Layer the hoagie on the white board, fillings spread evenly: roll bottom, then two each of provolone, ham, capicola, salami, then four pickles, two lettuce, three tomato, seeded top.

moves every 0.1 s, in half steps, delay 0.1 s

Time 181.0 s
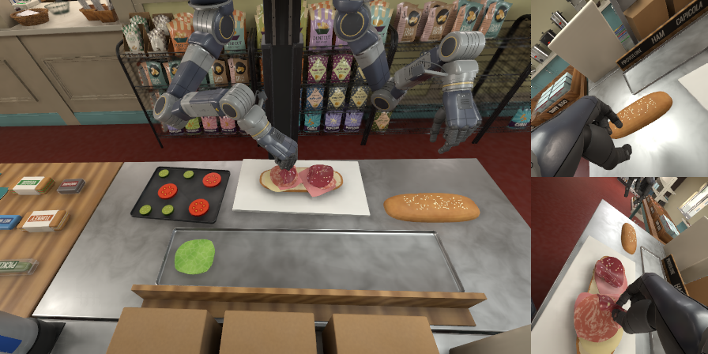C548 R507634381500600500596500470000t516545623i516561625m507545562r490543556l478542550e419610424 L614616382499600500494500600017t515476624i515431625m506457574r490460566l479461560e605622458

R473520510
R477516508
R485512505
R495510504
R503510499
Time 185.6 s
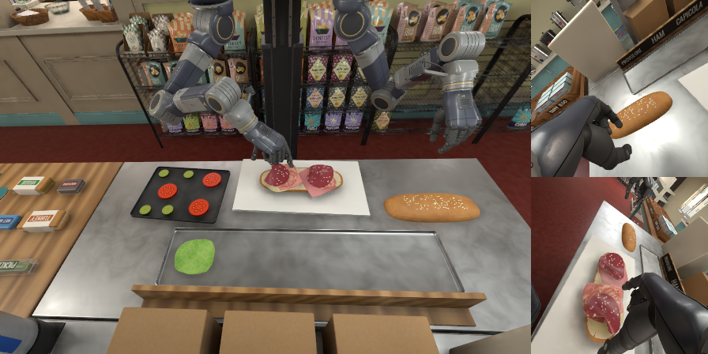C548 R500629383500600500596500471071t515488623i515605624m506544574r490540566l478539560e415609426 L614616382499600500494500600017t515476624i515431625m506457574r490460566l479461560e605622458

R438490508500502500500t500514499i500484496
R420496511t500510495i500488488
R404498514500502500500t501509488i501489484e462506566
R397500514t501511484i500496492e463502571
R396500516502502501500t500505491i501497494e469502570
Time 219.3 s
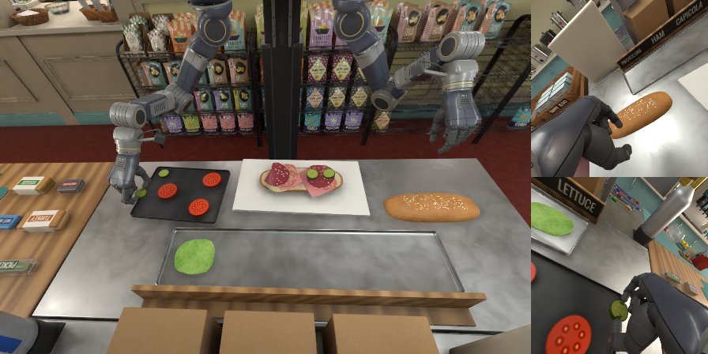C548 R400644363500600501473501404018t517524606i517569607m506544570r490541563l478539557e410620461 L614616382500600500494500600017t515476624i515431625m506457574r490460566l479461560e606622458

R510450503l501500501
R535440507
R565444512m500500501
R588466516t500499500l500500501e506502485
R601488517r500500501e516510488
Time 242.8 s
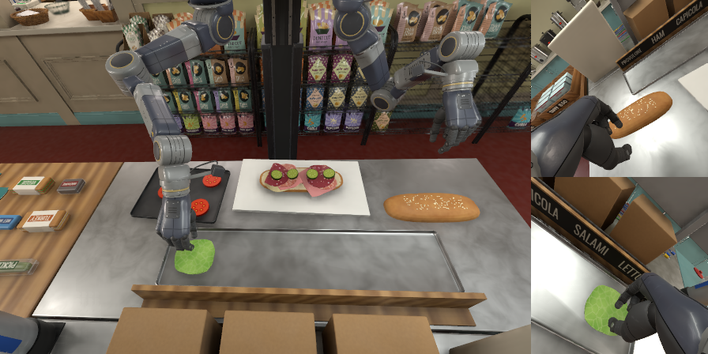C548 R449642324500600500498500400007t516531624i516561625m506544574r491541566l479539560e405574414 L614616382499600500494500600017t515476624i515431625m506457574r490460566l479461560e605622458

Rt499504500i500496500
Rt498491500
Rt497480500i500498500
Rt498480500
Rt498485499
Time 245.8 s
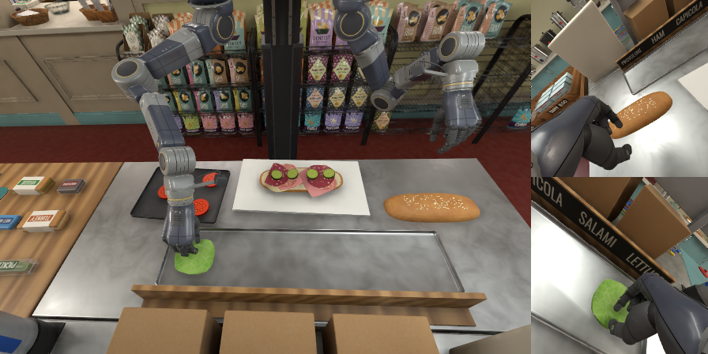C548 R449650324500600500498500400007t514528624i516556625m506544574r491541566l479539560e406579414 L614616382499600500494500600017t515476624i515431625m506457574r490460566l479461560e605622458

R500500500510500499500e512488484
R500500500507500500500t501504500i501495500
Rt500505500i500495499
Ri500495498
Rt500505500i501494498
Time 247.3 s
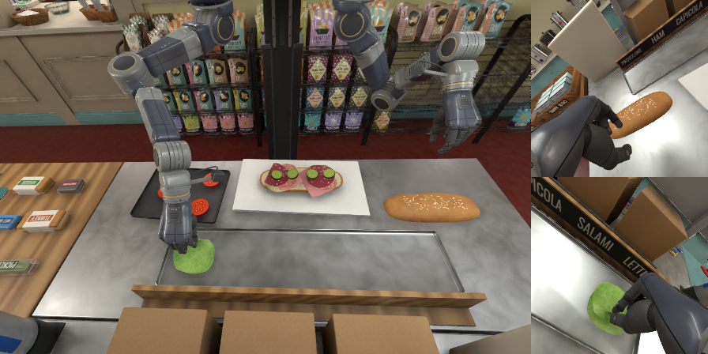C548 R449644324500600505500505400000t515537626i517550625m506544573r490541565l479539559e407575412 L614616382499600500494500600017t515476624i515431625m506457574r490460566l479461560e606622458

R517430510500470500500m500500497r500500497l501500497e490470506
R529434517500468500500m500500497r500500497e492468502
R543444522500468500500m500500497l501501498e495474501
R553458528501468498500m500500497r500500497l500500498
R555470529501468498500m500500497l500500498
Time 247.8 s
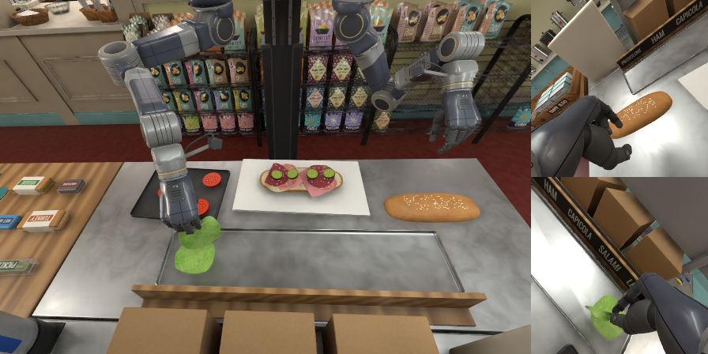C548 R457627328498600504529505404000t514537625i517550625m506544568r490540561l479540555e403567414 L614616382500600500494500600017t515476624i515431625m506457574r490460566l479461560e606623458

R548482528500470500500m500500497r500501497l500500498
R531492518500482500500m500500497l500501498
Rr500501498l500501498
Rm500501498r500501498
Rl500501499
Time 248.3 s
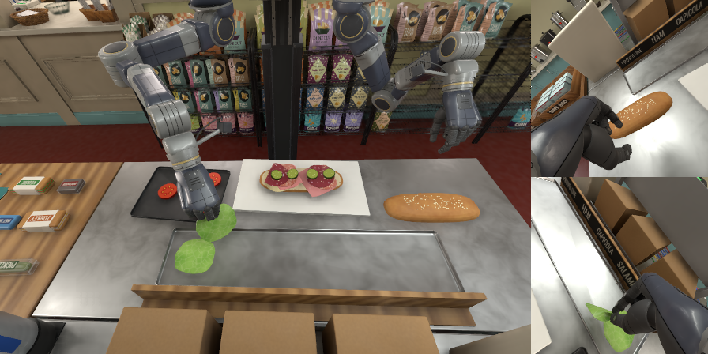C548 R466624333497600504545505411000t514538625i517550625m506544564r490541557l478541552e404567413 L614616382500600500494500600017t515476624i515431625m506457574r490460566l479461560e606623458

Rr500501499
Rr500502499
hold
R499498502
R511496509500496500500
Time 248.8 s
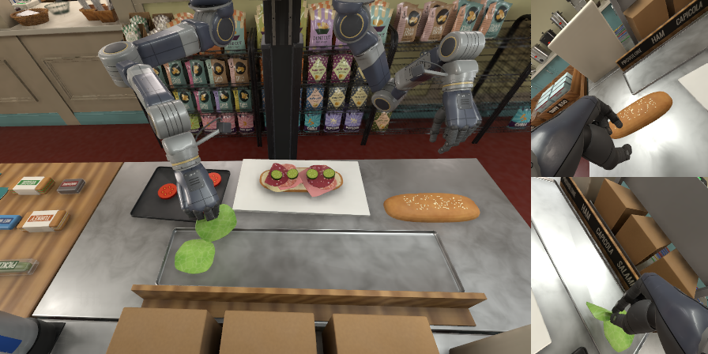C548 R465624333498600505545505411000t514538625i517550625m506545563r490543556l478542551e404567413 L614616382499600500494500600017t515476624i515431625m506457574r490460566l479461560e606623458

R533490519500490500500
R555486529498484499500t502515496
R570486536498480499500e515496486
R580488542499478497500e520494481
R585488545499478497500e524496479
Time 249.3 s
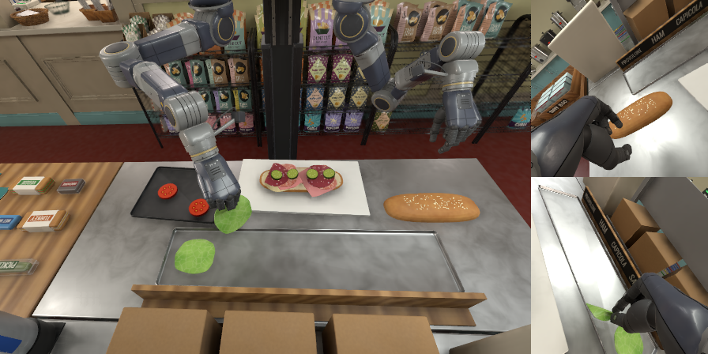C548 R478621339497600504556504417000t514538626i517551625m506545563r490543556l478542551e406566412 L614616382499600500494500600017t515476624i515431625m506457574r490460566l479461560e606623458

R587490546498478499500e527496477
R588490544498476499500e534498473
R588492544501476498500e540498470
R588494544499478497500
R588496544499478497500
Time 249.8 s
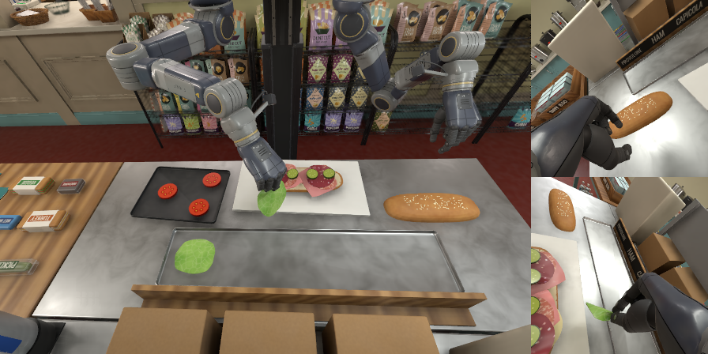C548 R503619351498600503573503432000t514539626i517551625m506545563r490543556l478542551e414565405 L614617382499600500494500600017t515476624i515431625m506457574r490460566l479461560e606623458

R587496546499478497500e548502472
R587498546498476499500e553500473
R587498546498476499500e560500472
R586500547499478497500e561502475
R586502547499478497500
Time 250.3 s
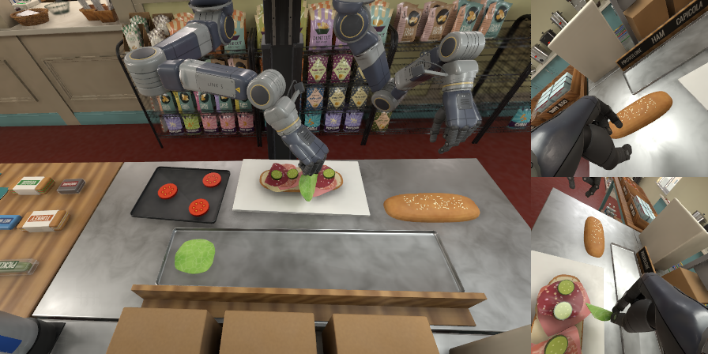C548 R530619364499600501587501451000t514539626i517551625m506545563r490543556l478542551e431565396 L614616382500600500494500600017t515476624i515431625m506457574r490460566l479461560e607623458

R580502546498478499500
R567504543498476499500
R549508540499480497500
R530510536499484497500
R505514531499488497500e504506500
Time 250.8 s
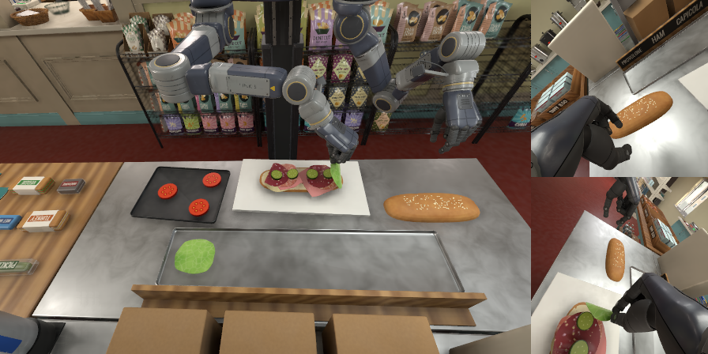C548 R546621374500600500595500467000t514539626i517551625m506545563r490543556l478542551e443568393 L614616382499600500494500600017t515476624i515431625m506457574r490460566l479461560e607623458

R478518522
R459520515
R455520513500500500500
R460522514
R462530513
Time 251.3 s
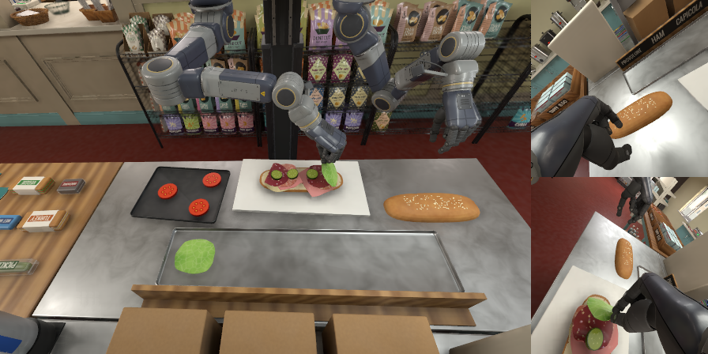C548 R539626379500600500596500471000t514539626i517551625m506545563r490543556l478542551e437571395 L614616382499600500494500600017t515476624i515431625m506457574r490460566l479461560e606623458

R467536513
R471536511e475514511
R474532508
R480528507
R490520506
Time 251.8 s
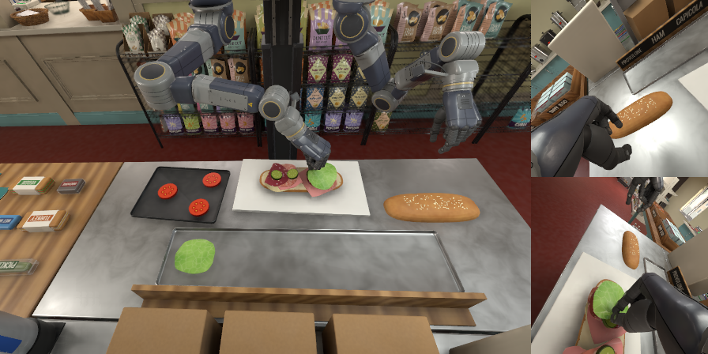C548 R531636381500600500596500471000t514539626i517551625m506545563r490543556l478542551e429576398 L614616382499600500494500600017t515476624i515431625m506457574r490460566l479461560e606623458

R499510502
R505504499
R507502500
R505502499
hold
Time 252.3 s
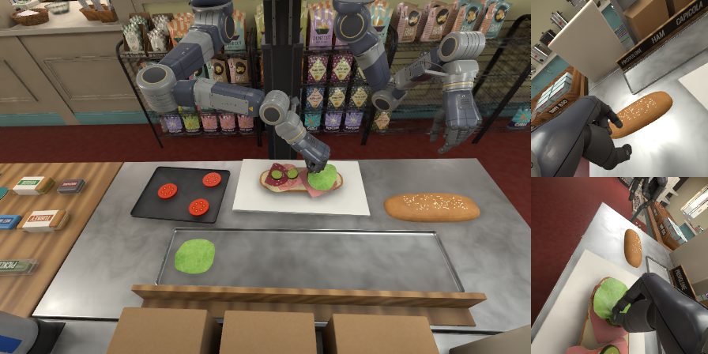C548 R532638381500600500596500471000t514539626i517551625m506545563r490543556l478542551e430577398 L614616382499600500494500600017t515476624i515431625m506457574r490460566l479461560e606623458

hold
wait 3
R498500503
hold
hold
hold
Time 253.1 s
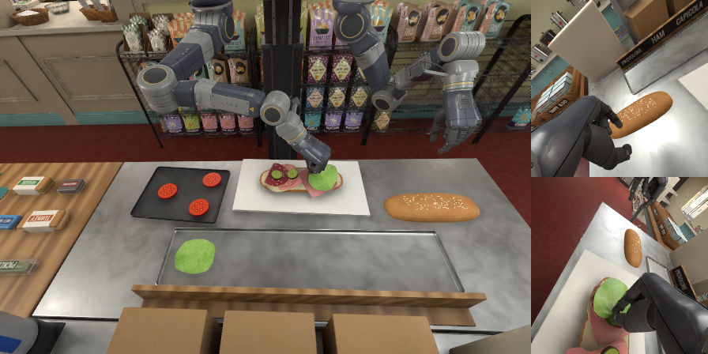C548 R532638381500600500596500471000t514539626i517551625m506545563r490543556l478542551e430577398 L614616382499600500494500600017t515476624i515431625m506457574r490460566l479461560e606623458

R495500501t502511496i501491497m500500501r500499501
R492500502t501501498i499502499m500499505r500498503l501498502
R491498504t501490499i498514500m500501507r500499505l500499504
R493498505t502486499i499515500m500499509r500498506l500498505
R493500505t501486500i498519499m500499507l500499504
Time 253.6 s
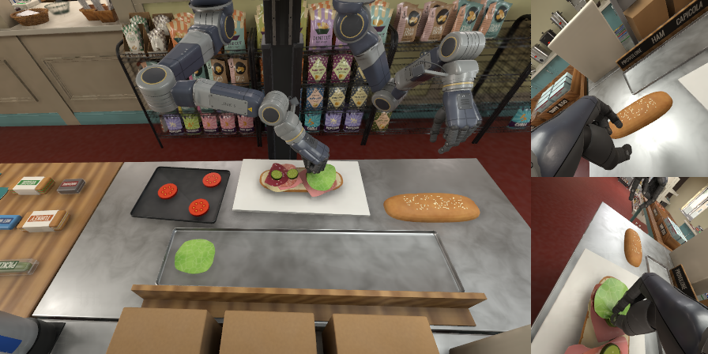C548 R531638381500600500596500471000t514537625i516553626m506544567r490542558l478540553e429577399 L614616382499600500494500600017t515476624i515431625m506457574r490460566l479461560e606623458

R491500504t500493500i499511500m500500502r500500502l500500502
R491498504m500500502r500500502l501500502
R493498505i500501500m500500501
Ri500499500r500500502l501499502
Rr500500502l500500502
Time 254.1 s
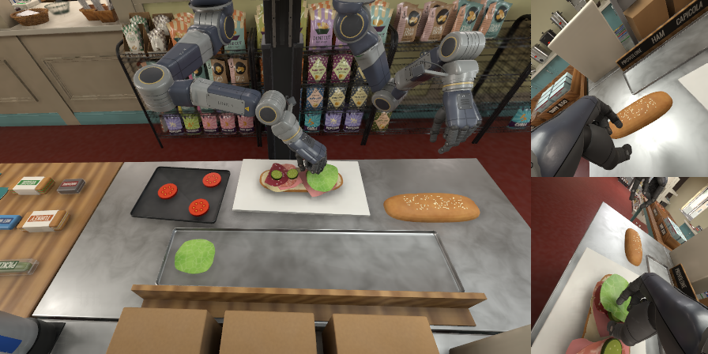C548 R529638382500600500596500471018t515524624i515570626m506544574r490541564l479539558e427578399 L614616382499600500494500600017t515476624i515431625m506457574r490460566l479461560e606623458

hold
hold
R494480499500506500500
R486460492500514500500e489470498
R465458477500518500500
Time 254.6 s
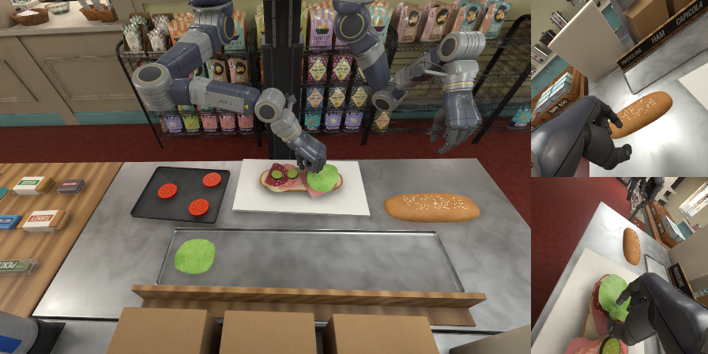C548 R528635381500600500595500468017t515524624i515569626m506544574r490541566l478539560e427577399 L614616382499600500494500600017t515476624i515431625m506457574r490460566l479461560e606623458

R442466464500522500500
R424480452500524500500
R413494443500524500500
R409500441500524500500e447496536
R411500442499524502500e456492532
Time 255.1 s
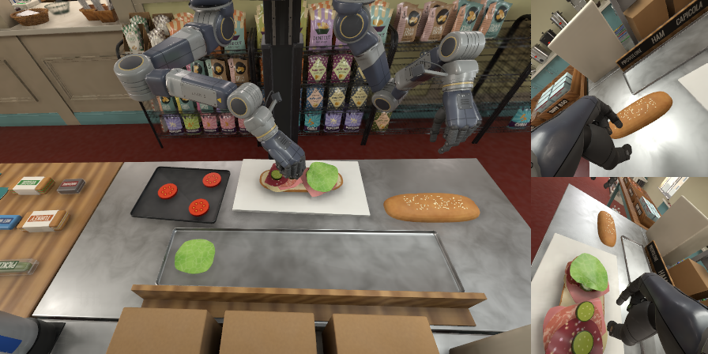C548 R508630367501600500584500446017t515524624i515569626m506544574r490541566l478539560e412572407 L614616382499600500494500600017t515476624i515431625m506457574r490460566l479461560e606623458

R412500440499524502500e461496531
R412500440500524500500e467500529
R411498442500524500500e470500529
R411498442500524500500e477502524
R411500442500524500500e482502520
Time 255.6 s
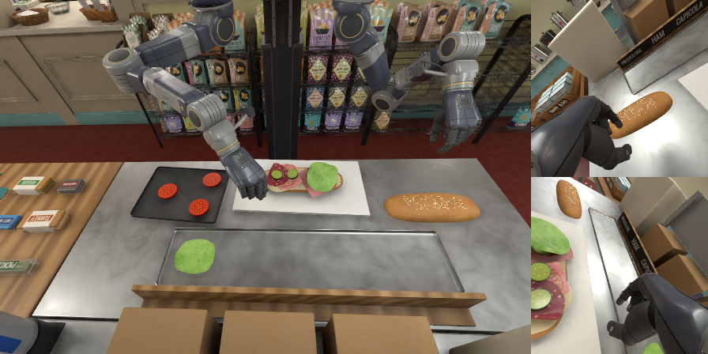C548 R486630352500600500572500430017t515524624i515569626m506544574r490541566l478539560e404571414 L614616382499600500494500600017t515476624i515431625m506457574r490460566l479461560e606623458

R412500440499524502500e487502515
R412498440499524502500e488498514
R411500442500524500500e493500508
R411504442500524500500e498506503
R415512444499524502500e503510499
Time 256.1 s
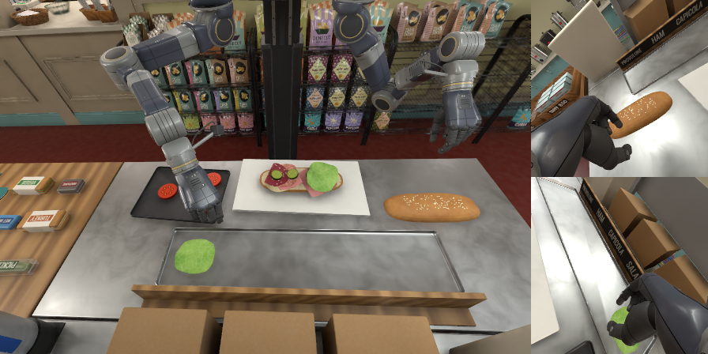C548 R462630335500600501554500416017t515524624i515569626m506544574r490541566l478539560e400572418 L614616382499600500494500600017t515476624i515431625m506457574r490460566l479461560e606623458

R430530453497524501500e507518495
R448546466497524501500e509522496
R472550481499520502500e509520496
R488542493499516502500e508514493
R497522501e505508496
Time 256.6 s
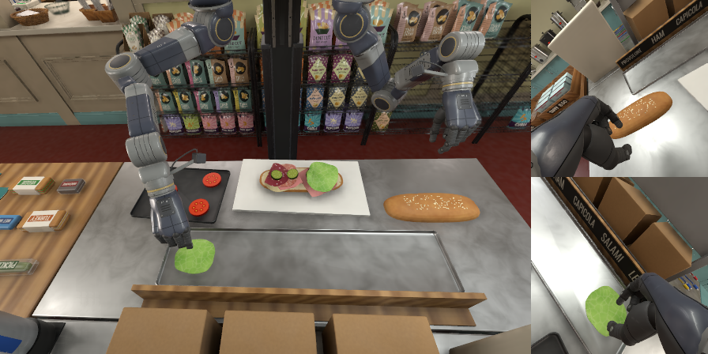C548 R447640325500600500535500406017t515524624i515569626m506544574r490541566l478539560e401576418 L614616382500600500494500600017t515476624i515431625m506457574r490460566l479461560e606623458

R499504502e503504499
Re502498497
hold
hold
hold
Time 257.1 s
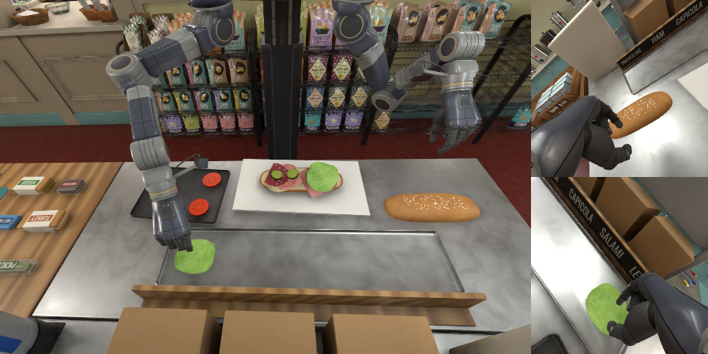C548 R447642325499600500533500406017t515524624i515569626m506544574r490541566l478539560e402577417 L614616382500600500494500600017t515476624i515431625m506457574r490460566l479461560e606623458

hold
R501498503
R503498502
hold
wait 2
R498514503
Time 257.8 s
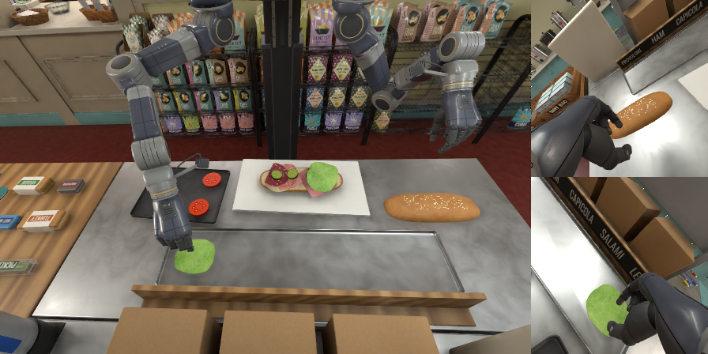C548 R447642325499600500533500406017t515524624i515569626m506544574r490541566l478539560e402577417 L614616382500600500494500600017t515476624i515431625m506457574r490460566l479461560e606623458

R497528505501502498500
R498536503
R499534502
R499526502
R501516503
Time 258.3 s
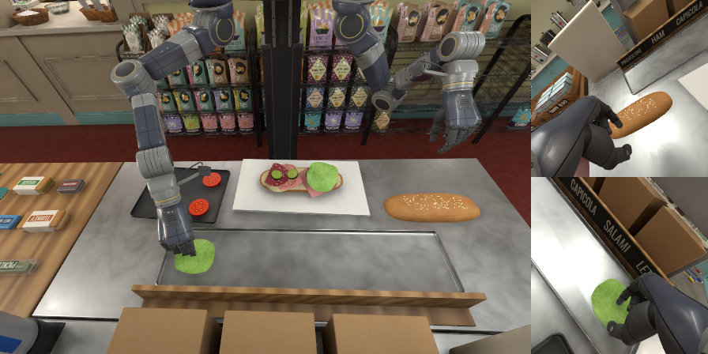C548 R447650325500600500532500405017t515524624i515569626m506544574r490541566l478539560e403582418 L614616382500600500494500600017t515476624i515431625m506457574r490460566l479461560e606623458

R499506502
R498506503
hold
Ri500501500
Rt500505500i500496500
Ri500495500
Rt500506500
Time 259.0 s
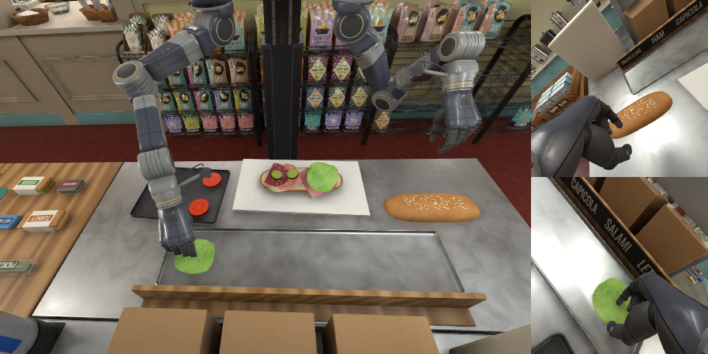C548 R447650325500600500532500405017t515524625i515569625m506544574r490541566l478539560e403582418 L614616382499600500494500600017t515476624i515431625m506457574r490460566l479461560e606623458

Rt500506500i500494500
Rt500505500i500494500
Rt501506500i501493500
Rt500506500i501492500
Ri501492499
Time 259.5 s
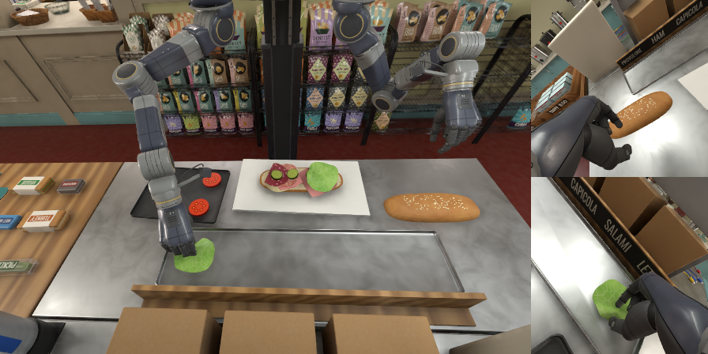C548 R447650325500600499532499405005t515533625i515563626m506544574r490541566l478539560e403582418 L614616382499600500494500600017t515476624i515431625m506457574r490460566l479461560e606623458

R499508506t500505500i501497499
Rt500506500i500499499
Rt500506500
Rt500507500
Rt500507499
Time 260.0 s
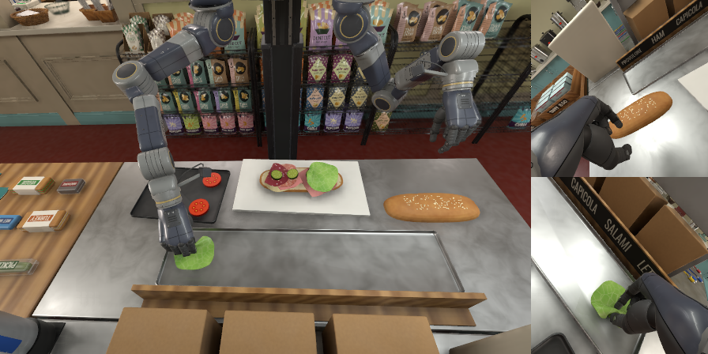C548 R447650325500600500532500405000t515539625i516559626m506544574r490541566l478539560e403582418 L614616382499600500494500600017t515476624i515431625m506457574r490460566l479461560e606623458

Rt501505498i501497499
Rt501509497i501492498m500500498r500500499l500500498
Rt501510496i501490497m500500497r500500497l501500497
Rm500500497
R498502503m500500497r500500497l501501497
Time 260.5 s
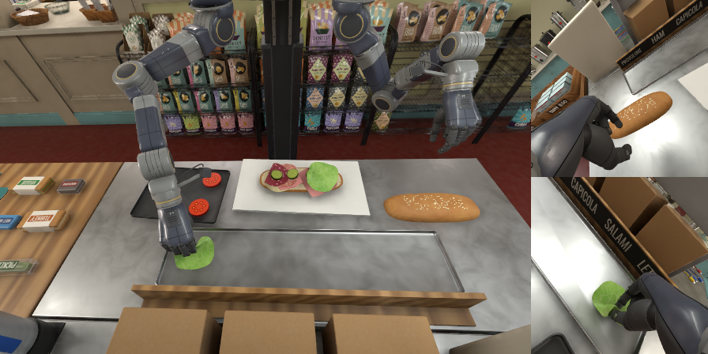C548 R447650325500600500532500405000t515543625i516558625m506544572r490541564l479539558e403582417 L614616382499600500494500600017t515476624i515431625m506457574r490460566l479461560e606623458

R498496503m500500497r500500497
R500480504m500500497l500500498
R501460503500498500500t501509497m500500497r499500497l500500498e495476497
R502442504500486500500m500500497l500500498e493474500
R505432507500474500500m500500497r500501497l500501498e494476499
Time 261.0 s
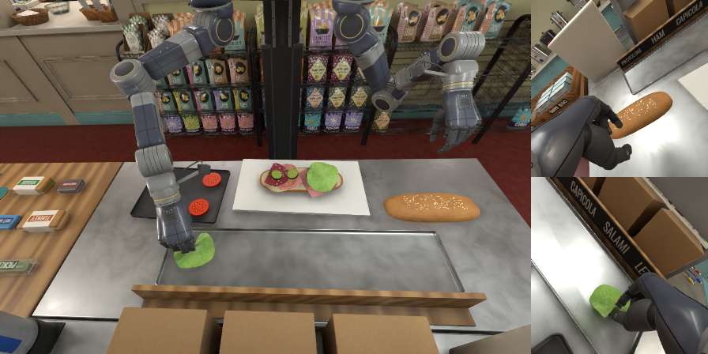C548 R447645325500600500534500406000t515543625i516558625m506544568r490541560l479540554e402578418 L614616382500600500494500600017t515476624i515431625m506457574r490460566l479461560e606623458

R515430513501468498500m500500497l500501498e495480501
R527434520501466498500m500500497r500501498l500501498e498480496
R539446529500468500500m500500497
R547456534500468500500m500501498r499501499l500501499
R551470536500468500500
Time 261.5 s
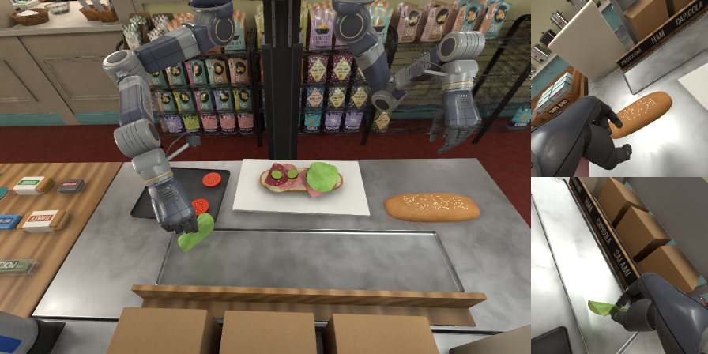C548 R453629329500600500558500418000t515543625i516558625m507544564r490542557l478541551e400574418 L614616382500600500494500600017t515476624i515431625m506457574r490460566l479461560e606623458

R547482534500470500500r500501499
R527492520500482500500r500501499
R509498508
hold
hold
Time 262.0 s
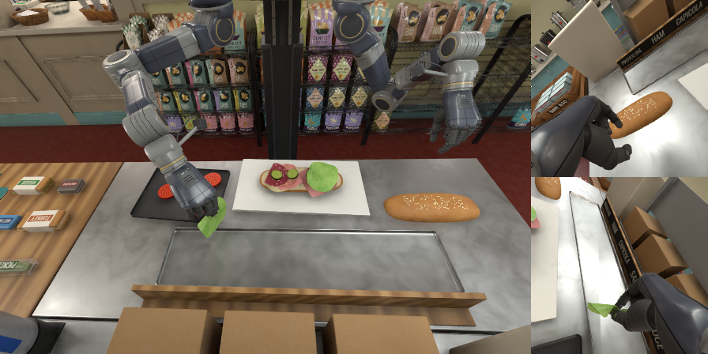C548 R462625336500600500573500432000t515543625i516558625m507545563r490543556l478542551e401574418 L614616382500600500494500600017t515476624i515431625m506457574r490460566l479461560e606623458

R499498502
hold
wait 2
R519492515500496500500
R540484530500490500500e503490495
R558480543500486500500e505484491
